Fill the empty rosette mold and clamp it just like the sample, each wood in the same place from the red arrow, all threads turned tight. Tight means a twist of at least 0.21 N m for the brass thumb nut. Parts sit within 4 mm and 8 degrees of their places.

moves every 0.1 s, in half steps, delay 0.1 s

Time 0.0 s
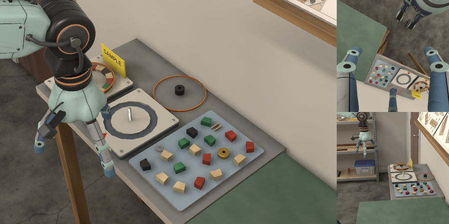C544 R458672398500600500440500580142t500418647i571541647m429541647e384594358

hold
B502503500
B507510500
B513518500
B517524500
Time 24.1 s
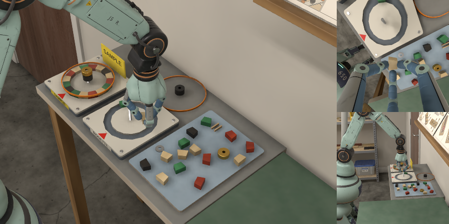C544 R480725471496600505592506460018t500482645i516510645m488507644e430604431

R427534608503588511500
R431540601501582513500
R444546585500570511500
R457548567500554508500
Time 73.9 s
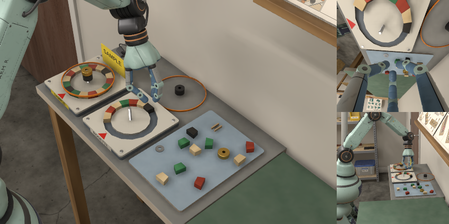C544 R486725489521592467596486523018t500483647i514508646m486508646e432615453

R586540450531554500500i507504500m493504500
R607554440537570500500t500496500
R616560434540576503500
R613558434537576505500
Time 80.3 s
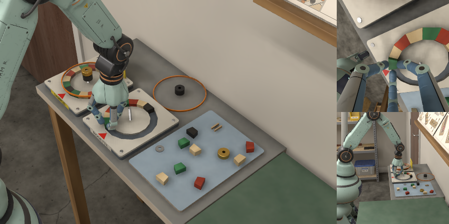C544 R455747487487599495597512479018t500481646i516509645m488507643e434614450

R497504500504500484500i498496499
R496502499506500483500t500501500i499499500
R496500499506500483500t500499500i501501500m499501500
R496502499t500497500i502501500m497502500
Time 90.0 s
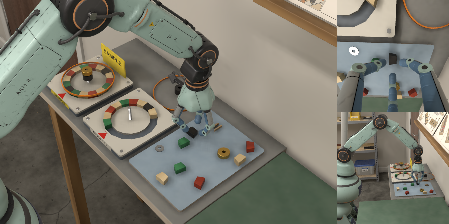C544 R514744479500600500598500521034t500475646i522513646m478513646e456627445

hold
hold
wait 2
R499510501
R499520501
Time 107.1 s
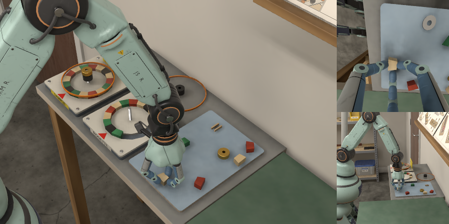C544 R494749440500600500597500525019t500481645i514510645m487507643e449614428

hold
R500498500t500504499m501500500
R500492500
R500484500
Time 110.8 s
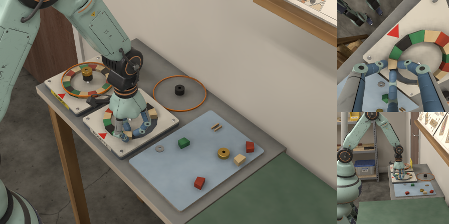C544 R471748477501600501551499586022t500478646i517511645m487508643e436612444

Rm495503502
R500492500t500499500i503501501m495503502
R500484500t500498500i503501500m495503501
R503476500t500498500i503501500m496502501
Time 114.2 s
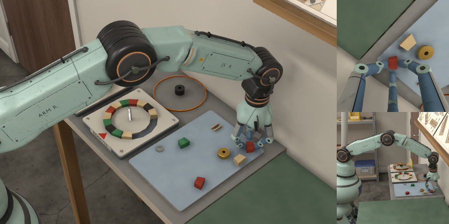C544 R550749470500600500417500555026t500479646i519511647m482510647e476654441

Rt500502499i497498499m504498498
Rt500504498i494496497m506496497
Rm505497497
Rt500505498i494496497m505497498
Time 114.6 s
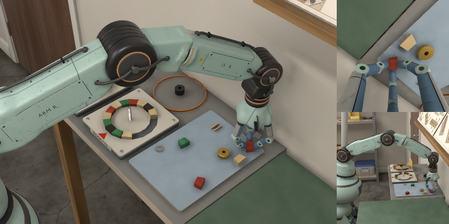C544 R550749470500600500417500555019t500481645i515510646m487507644e476654441

Ri496496498
Rt500504499i497495498m501499500
hold
hold
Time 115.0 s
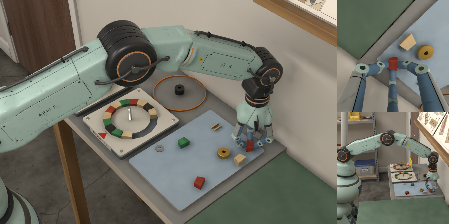C544 R550749470500600500417500555016t500482646i515510645m490506644e476654441

R500492500
R500484500
R500474500
R497468500500504500500
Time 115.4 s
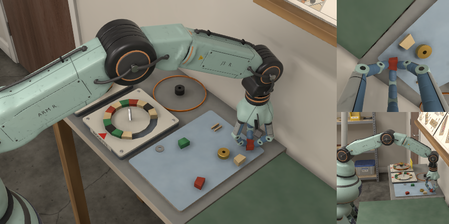C544 R550747470500600500417500555016t500481646i515510645m490506644e475653441

R489468503500516500500
R479476507501530499500
R466486512501544499500i497494499m501500500
R456496513500558497500
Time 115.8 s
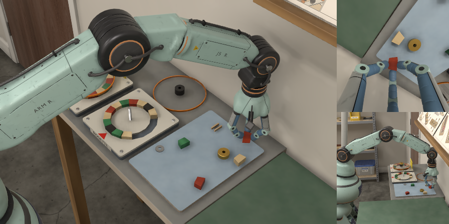C544 R547741471501600501427500568016t500481646i515510645m490506644e473647440

R448500516500574497500
R441498520501584499500
R435498520503590497500
R432500520504594496500
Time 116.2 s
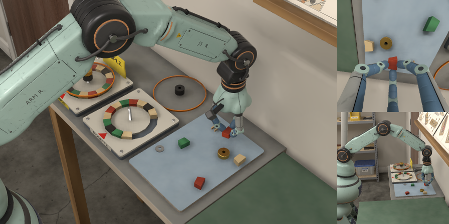C544 R535741475503600500476501597016t500481646i516509646m490506644e466637442

R429500520504598496500
R428500522506600497500
R431500522506598497500
R431500522508598497500
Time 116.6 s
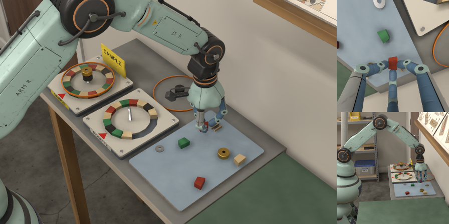C544 R520741479507600500547497588016t500481646i516509646m490506644e457627444

R429502523508600497500
R431504522508598497500
R431506522508596497500
R432504520511594497500
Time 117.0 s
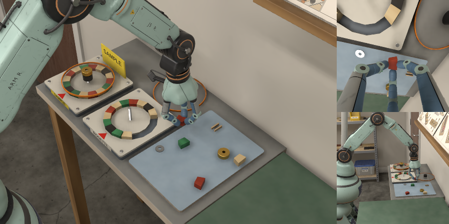C544 R505742484510599499594490534016t500481646i516509646m490506644e448621446

R436506519511590497500
R444506517510582496500
R451506516508570497500
R459504513507556499500
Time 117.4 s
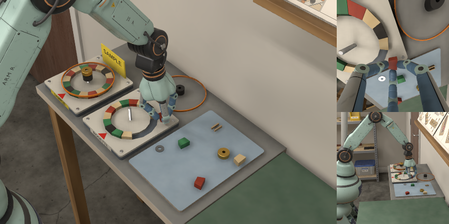C544 R491743488514599499595487471016t500481646i516509646m490506644e441617448

R472502509506540500500
R484502504503524500500
R493502501503512500500
hold
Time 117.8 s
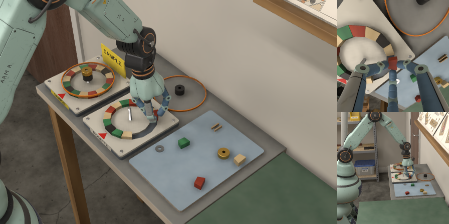C544 R486743490514599499584487447016t500481646i516509646m490506644e438616449

hold
Ri496494497
hold
hold
hold
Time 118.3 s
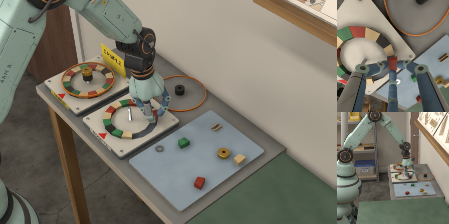C544 R486743490514599500583488446016t500481646i516509646m490506644e438616449

R499502499499504499500
R496504499499508496500
R497510500
R500514500
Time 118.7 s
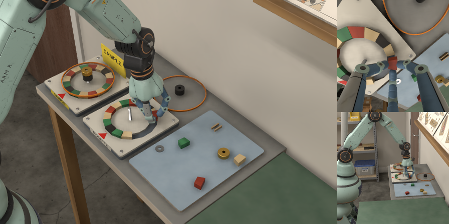C544 R486744490516599499581486444016t500481646i516509646m490506644e438616449

R501514499
R499512499
R496508501
R494504503
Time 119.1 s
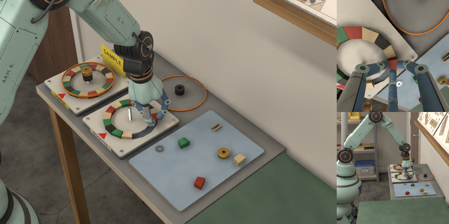C544 R486747490516599498581486443016t500481646i516509646m490506644e439617451

R499502501499500507500
R504502499500500514500i498495498
R507504499502500518500t500501500i499498500
R506502500503500517500t500499500i501501500m499501500
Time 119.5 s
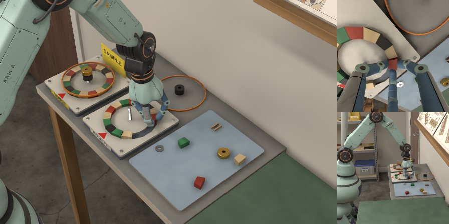C544 R485747490511599498582490443016t500481646i516509646m490506644e440618451

R504500501501500510500t500497500i502502500m497502500
Rt500496499i503502499m496502500
Rt500497500
Rt500499500i502501500m495503501
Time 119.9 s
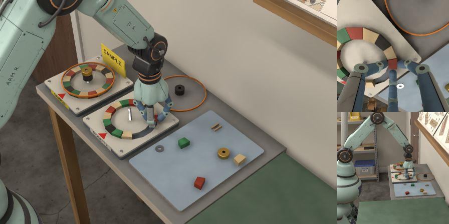C544 R486748490503600499582497443021t500478646i518511646m488507644e443620451

Rt500499501i502501501m494503502
R500494500m494503502
R500484500t500498501i502501501m494503502
R501476499501502501500t500498500i502501500
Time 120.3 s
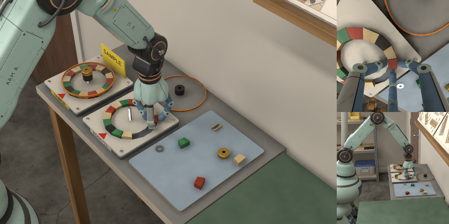C544 R486747490503600499582497443029t500476646i520512646m482510645e443620450

R506472494501508501500m497502501
R518474479500528500500
R532480464500548500500
R544494453501562501500
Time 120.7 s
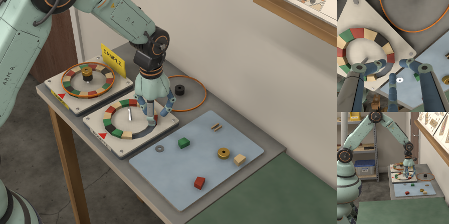C544 R487742488502600499576498435034t500474646i522513646m478512647e441617447

R551506446501570501500
R552514445501572501500
R549516447501568501500
R538514459500556500500
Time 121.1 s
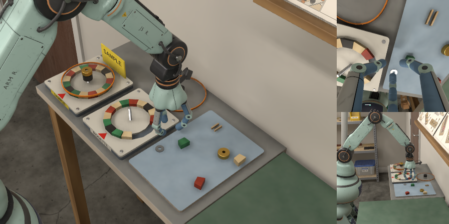C544 R498742477501600500536499407035t500474646i522513646m478512647e447618443

R527512470499540501500
R514506486500520500500
hold
hold
